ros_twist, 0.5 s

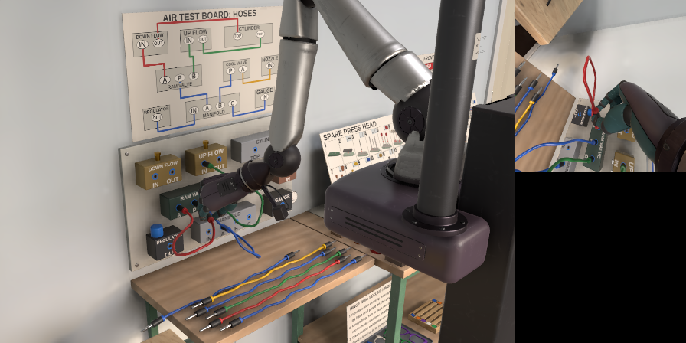R 485 158 1089, 65 -18 -73, 26 97 0, 3, tips 17 34 124, 16 58 126, 6 45 62, -10 43 56, -22 42 51. Base. Camera -405 790 1604, 71 -61 -35, -66 -75 0

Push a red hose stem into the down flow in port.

twist: {linear: {x: 0.145, y: 0.058, z: 0.086}, angular: {x: 0.00, y: 0.01, z: 0.37}}
gripper: {position: 0.000}
thumb: {thumb_x: 0.002, thumb_y: 0.010, thumb_z: -0.006}
index: {index_x: 0.004, index_y: -0.010, index_z: -0.007}
middle: {middle_x: 0.000, middle_y: 0.000, middle_z: 0.002}
ring: {ring_x: 0.000, ring_y: 0.000, ring_z: 0.000}
little: {little_x: 0.000, little_y: 0.000, little_z: 0.000}
cmd_vel: {linear: {x: 0.000, y: 0.000}, angular: {z: 0.000}}
